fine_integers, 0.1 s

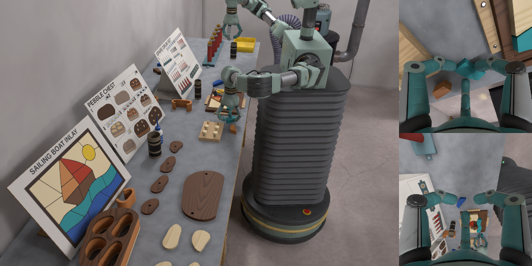R 356 -359 225, 0 0 -100, -67 74 0, 34, tips 0 -25 133, 22 12 133, -22 13 133. L 402 192 13, 0 0 -100, -18 -98 0, 37, tips 0 27 132, 23 -13 133, -23 -13 133. Base. Camera 582 1763 981, -2 -83 -55, -100 2 0
35615,-35940,22507,-11274,29285,3,3372,0,-2481,13250,2161,1196,13273,-2168,1262,13291,40231,19207,1314,-31253,2833,46,3749,0,2652,13250,2340,-1323,13280,-2329,-1332,13288,0,0,0

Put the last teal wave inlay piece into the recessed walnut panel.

35623,-35930,22507,-11274,29286,-1,3368,0,-2551,13239,2172,1196,13265,-2186,1280,13304,40230,19205,1311,-31259,2832,46,2791,0,2052,13250,1890,-1123,13280,-1879,-1082,13288,9,-12,4
